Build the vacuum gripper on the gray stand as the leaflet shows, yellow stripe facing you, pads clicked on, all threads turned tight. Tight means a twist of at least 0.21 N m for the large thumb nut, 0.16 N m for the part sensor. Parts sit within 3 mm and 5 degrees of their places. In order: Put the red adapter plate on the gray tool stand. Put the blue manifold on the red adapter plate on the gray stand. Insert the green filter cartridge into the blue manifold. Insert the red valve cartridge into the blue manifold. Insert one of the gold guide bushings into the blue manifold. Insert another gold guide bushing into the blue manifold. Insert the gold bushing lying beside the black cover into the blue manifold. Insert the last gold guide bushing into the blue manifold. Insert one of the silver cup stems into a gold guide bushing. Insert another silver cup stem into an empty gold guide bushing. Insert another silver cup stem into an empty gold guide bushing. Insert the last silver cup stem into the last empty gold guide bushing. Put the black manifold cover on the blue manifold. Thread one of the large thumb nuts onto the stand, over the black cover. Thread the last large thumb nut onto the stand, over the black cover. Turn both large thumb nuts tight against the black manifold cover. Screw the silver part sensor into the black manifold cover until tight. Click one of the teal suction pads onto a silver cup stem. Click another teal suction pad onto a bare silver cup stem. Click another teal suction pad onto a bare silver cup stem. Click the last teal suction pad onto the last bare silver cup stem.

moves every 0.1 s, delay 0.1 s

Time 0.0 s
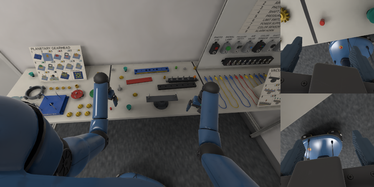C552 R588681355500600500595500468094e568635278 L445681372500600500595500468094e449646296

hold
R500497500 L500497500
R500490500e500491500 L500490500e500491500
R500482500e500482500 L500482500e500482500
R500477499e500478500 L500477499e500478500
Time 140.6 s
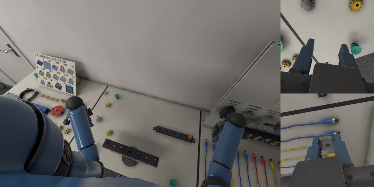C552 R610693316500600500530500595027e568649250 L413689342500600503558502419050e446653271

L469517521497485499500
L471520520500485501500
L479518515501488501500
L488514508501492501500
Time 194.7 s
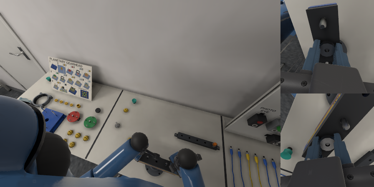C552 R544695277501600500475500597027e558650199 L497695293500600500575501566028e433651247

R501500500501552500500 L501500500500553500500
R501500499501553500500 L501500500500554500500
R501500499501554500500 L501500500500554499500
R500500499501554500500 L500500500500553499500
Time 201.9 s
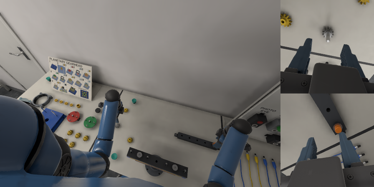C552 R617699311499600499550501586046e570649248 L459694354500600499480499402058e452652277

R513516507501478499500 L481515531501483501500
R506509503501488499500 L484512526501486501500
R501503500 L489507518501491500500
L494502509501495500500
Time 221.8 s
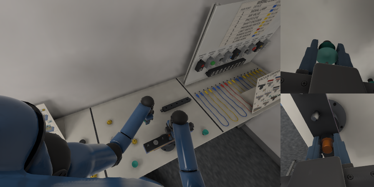C552 R544694320500600499497501600025e551652242 L508706351500600500541500409036e466649283

R499500500499554499500
R499500500499554499500
R499500501500554499500
R499500501500554499500
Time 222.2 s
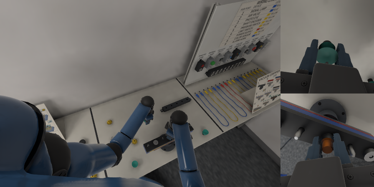C552 R544694320500600499572501570025e551652242 L508706351500600500541500409036e466649283

R500500501500554500500
R500500501500554500500
R500500501500554499500
R500500502500554499500
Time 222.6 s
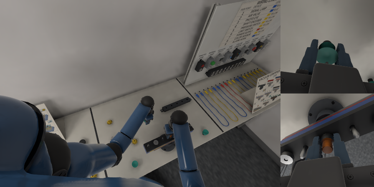C552 R544694319500600498600500494025e551652243 L508706351500600500541500409036e466649283

R500500502500554499500
R501500502500554499500
R501500501500554498500
R501500501500555498500
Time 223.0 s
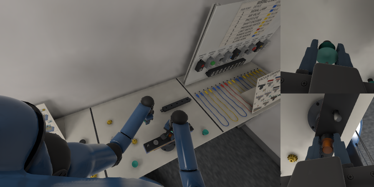C552 R544695320499600498562499422025e552652243 L508706351500600500541500409036e466649283

R501500501500555498500
R501500501500554498500
R501500501500554498500
R501500501500554499500
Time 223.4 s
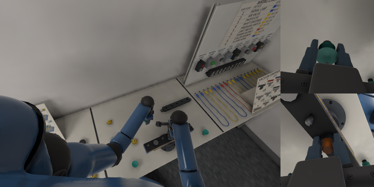C552 R544695320500600499483499401025e551652242 L508706351500600500541500409036e466649283

R501500500500554499500
R501500500500554499510
R501500500499554499500
R501500500499551499500
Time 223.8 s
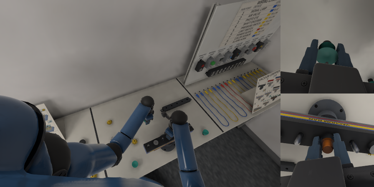C552 R544695320500600499416499446025e551652242 L508706351500600500541500409036e466649283

R501500500500531499500
R501499500500510500500
hold
hold
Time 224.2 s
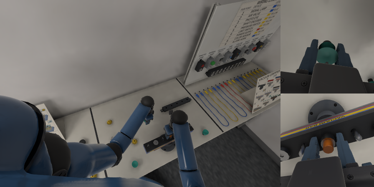C552 R544694320500600499404499472035e551652243 L508706351500600500541500409036e466649283

R499500499
hold
R500500500
hold
hold
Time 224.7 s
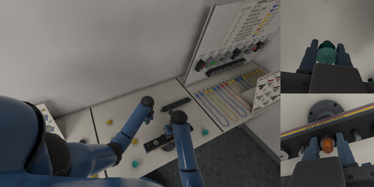C552 R544695320500600499404499472035e551652243 L508706351500600500541500409036e466649283

R500500500500477500500
R500500500500454500500
R500499499500447500500
R500499499500446501500
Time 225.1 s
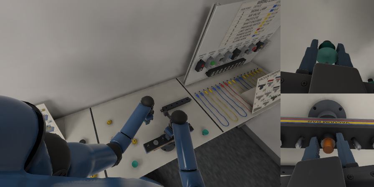C552 R544694320500600499434499425035e551652243 L508706351500600500541500409036e466649283

R500500500500446501500
R500500500500446501500
R500500500500445501500
R500500500500446501500
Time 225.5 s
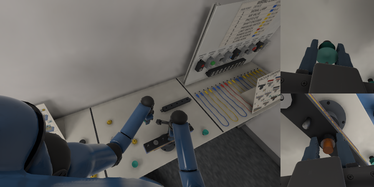C552 R544695320500600499512499401035e551652242 L508706351500600500541500409036e466649283

R500500500500446500500
R500500500500446500500
R499499499500446501500
R500499499500446501500
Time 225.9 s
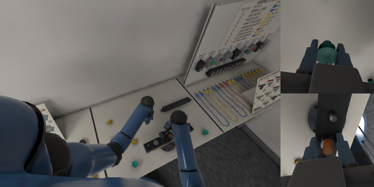C552 R544695320500600499581499442035e551652242 L508706351500600500541500409036e466649283

R500500500500446501500
R500500500500446500500
R500500500500446500500
R500500500500446501500
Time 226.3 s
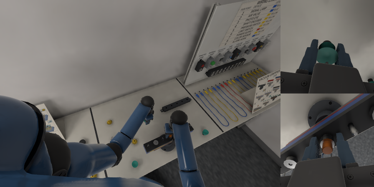C552 R544695320500600499598500522035e551652242 L508706351500600500541500409036e466649283

R500499500500446501500
R500499500500446500500
R500500500500446500500
R500500500500446501500
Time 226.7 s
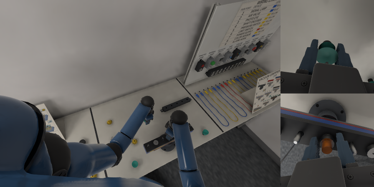C552 R544695320500600499549501587035e551652242 L508706351500600500541500409036e466649283

R500500500500446501500
R500500499500446500500
R500500499500446500500
R500499500500446501500
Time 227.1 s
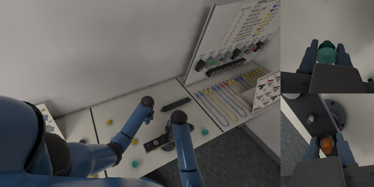C552 R544695320500600499468501595035e551652242 L508706351500600500541500409036e466649283

R500499500500446501500
R500500500500446501478
R500500500500446501500
R500500500500450500500
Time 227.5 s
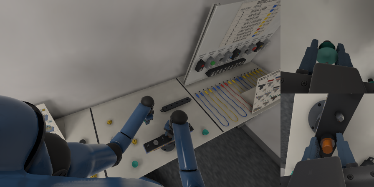C552 R544695320500600498408500540035e551652243 L508706351500600500541500409036e466649283

R500500500500469500500
R500500499500489500500
hold
hold
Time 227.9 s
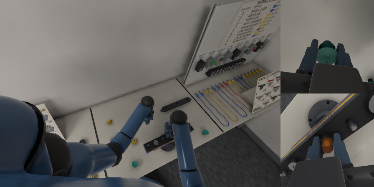C552 R544695320500600499401500513026e551652243 L508706351500600500541500409036e466649283

hold
hold
R500500499500524500500
R500500499500547500500
R500500499500553499500
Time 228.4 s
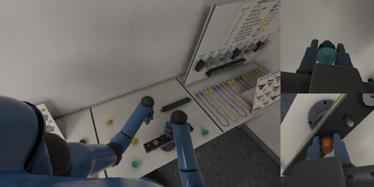C552 R544695320500600499412500547026e551652242 L508706351500600500541500409036e466649283

R500500499500553499500
R500500499500554499500
R499500500500554499500
R499500500500554499500
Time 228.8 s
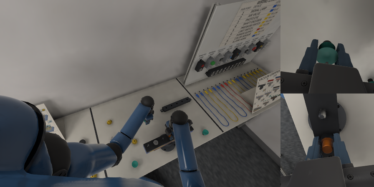C552 R544695320500600499475501597026e551652242 L508706351500600500541500409036e466649283

R499500500499554499500
R499500500499554499500
R499500500499554499500
R499500501500554499500
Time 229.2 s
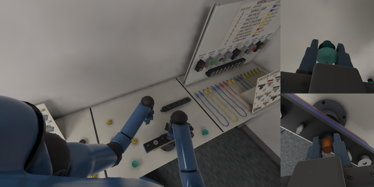C552 R544695320500600499555501583026e551652242 L508706351500600500541500409036e466649283

R499500501500554499500
R500500501500554499500
R500500501500555499500
R500500502500554499500
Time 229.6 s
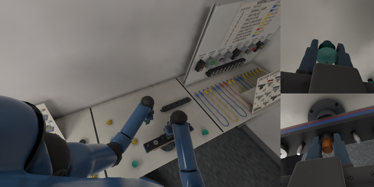C552 R544695319500600498599500514026e551652243 L508706351500600500541500409036e466649283

R500500502500554499500
R500500502501555499500
R501500502501554498500
R501500501500554498500
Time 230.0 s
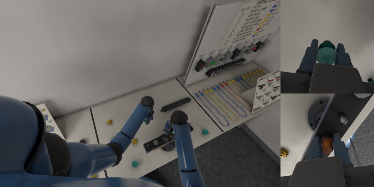C552 R544695320499600499577500436026e551652243 L508706351500600500541500409036e466649283

R501500501500554498500
R501500501500554499500
R501500501500554499500
R501500501499554499500
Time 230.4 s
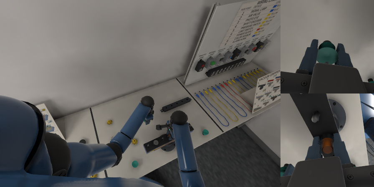C552 R544695320499600499504499400026e552652242 L508706351500600500541500409036e466649283

R501500501499554499500
R501500500499555499500
R501500500499555499510
R501500500499554499500
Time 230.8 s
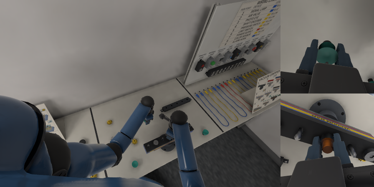C552 R544695320499600499428499430026e551652242 L508706351500600500541500409036e466649283

R501500500500550499500
R501500499500531499500
hold
hold
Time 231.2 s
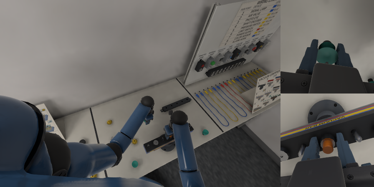C552 R544695320500600499404500472036e551652242 L508706351500600500541500409036e466649283

hold
R500499500500500500500
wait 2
R500500500
hold
R499500500500488500500
R499500500500465500500
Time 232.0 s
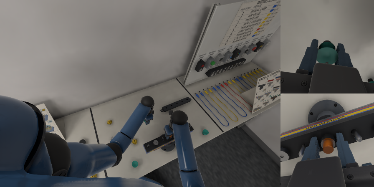C552 R544695320500600499405500469036e551652242 L508706351500600500541500409036e466649283

R500500500500450500500
R500499500500447501500
R500499500500446501500
R500500500500446501500
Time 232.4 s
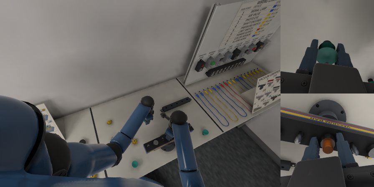C552 R544695320500600499451499413036e551652242 L508706351500600500541500409036e466649283

R500500499500446500500
R500500500500446500500
R500500500500446501500
R500500500499446501500
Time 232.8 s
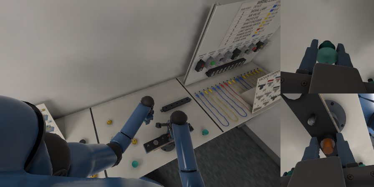C552 R544695320500600499532499405036e551652242 L508706351500600500541500409036e466649283

R500500500500446500500
R500499500500446501500
R500499499500446501500
R500500500500446500500
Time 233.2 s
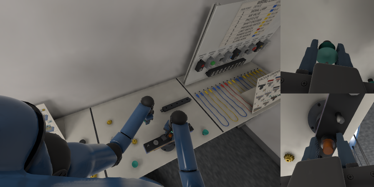C552 R544695320500600499592500460036e551652242 L508706351500600500541500409036e466649283

R500500500500446500500
R500500500500446501500
R500500499500446501500
R500500499500446500500
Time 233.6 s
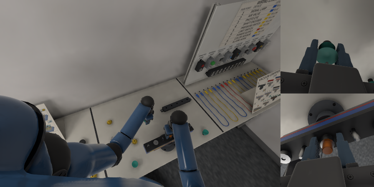C552 R544695320500600499591501541036e551652242 L508706351500600500541500409036e466649283

R500499500500446500500
R500499500500446501500
R500500500500446501500
R500500500500446500500
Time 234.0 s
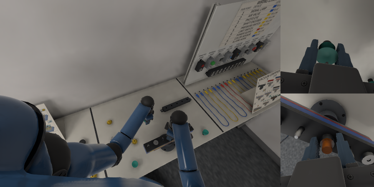C552 R544695320500600499530501595036e551652242 L508706351500600500541500409036e466649283

R500500500500446500500
R500500500500446501500
R500500500500446501500
R500499500500446500500
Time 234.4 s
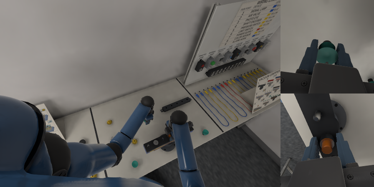C552 R544695320500600499449501586036e551652242 L508706351500600500541500409036e466649283

R500499500500446500478
R500500499500446501500
R500500499500458501500
R500500500500481500500
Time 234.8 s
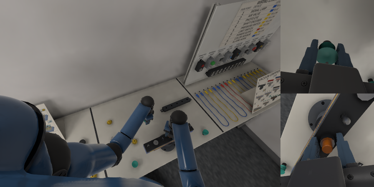C552 R544695320500600499403500523036e551652242 L508706351500600500541500409036e466649283

R500500500500496500500
hold
hold
hold
hold
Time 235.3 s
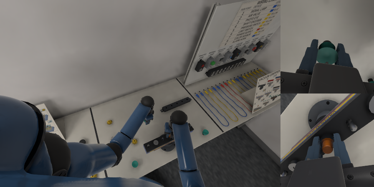C552 R544695320500600499401500514025e551652242 L508706351500600500541500409036e466649283

hold
R500500500500523500500
R500500500500546499500
R500500500500553499500
R500500500500554499500
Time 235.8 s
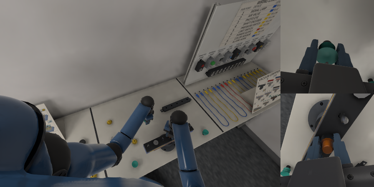C552 R544695320500600499423501564025e551652242 L508706351500600500541500409036e466649283

R500499500500555499500
R500499500500554499500
R500499500500554499500
R500499500499554499500
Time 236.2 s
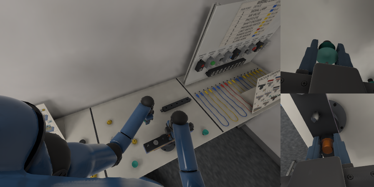C552 R544695320499600499496501600025e551652242 L508706351500600500541500409036e466649283

R500499500499554499500
R500499500499554499500
R500499501499554499500
R500499501499554499500
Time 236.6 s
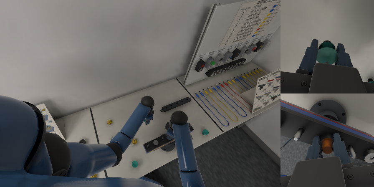C552 R544695320500600499572501570026e551652242 L508706351500600500541500409036e466649283

R500499501500554499500
R500499501500554499500
R500499501500554499500
R500499501500554499500
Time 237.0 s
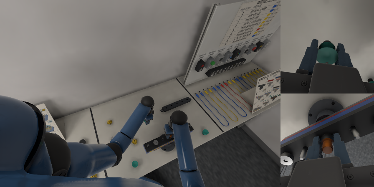C552 R544695320500600498600500494025e551652242 L508706351500600500541500409036e466649283

R500499501500554499500
R501499501500554499500
R501499501500555498500
R501499501500555498500
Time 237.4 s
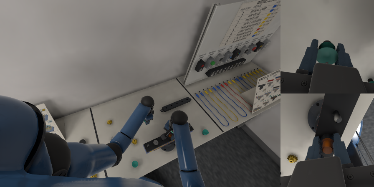C552 R544695320499600499562499421026e551652242 L508706351500600500541500409036e466649283

R501499501500554498500
R501499501500554499500
R501499501500554499500
R501499500499554499500
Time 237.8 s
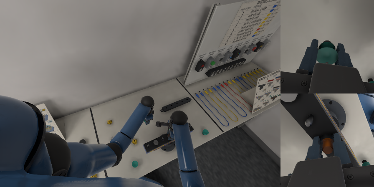C552 R544695320499600499483499401025e551652242 L508706351500600500541500409036e466649283

R501499500499554499500
R501499500499554499500
R501499500499554499500
R501499500500551499500
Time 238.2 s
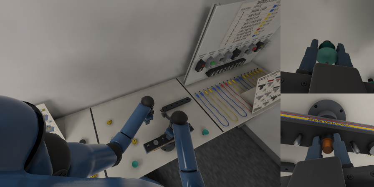C552 R544695320499600499416499446025e551652242 L508706351500600500541500409036e466649283

R501499500500531499500
R501499500500510499500
R500499500500502499500
hold
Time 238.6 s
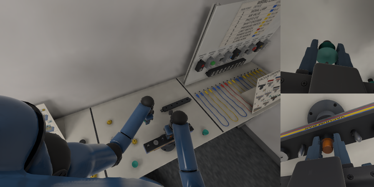C552 R544695320500600499404499472025e551652242 L508706351500600500541500409036e466649283

hold
R501499500500478500510
R501499500500456500500
R501499500500450500500
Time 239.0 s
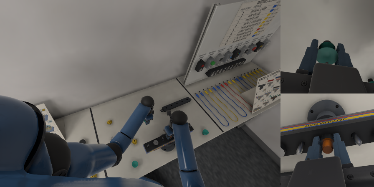C552 R544695320500600499418499443025e552652242 L508706351500600500541500409036e466649283

R501499500500450501500
R500499500500450501500
R500500499500449500500
R500500499500450500500
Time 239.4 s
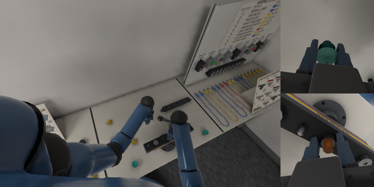C552 R544695320500600499482499402035e551652242 L508706351500600500541500409036e465649283

R499500500500450501500
R499500500500450501500
R500500500500450500500
R501500500500450500500
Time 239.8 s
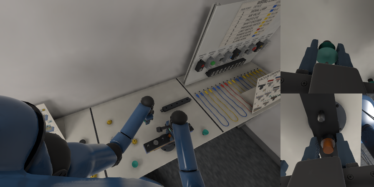C552 R544695320500600499556499417035e551652242 L508706351500600500541500409036e466649283

R500500500500450501500
R500499499500450501500
R500499499500450500500
R500500500500449500500
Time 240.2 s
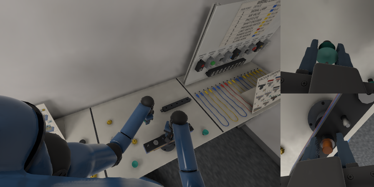C552 R544695320500600499598500480035e551652242 L508706351500600500541500409036e466649283

R500500500499450501500
R500500500500450501500
R500500500500450500500
R500500500500450500500
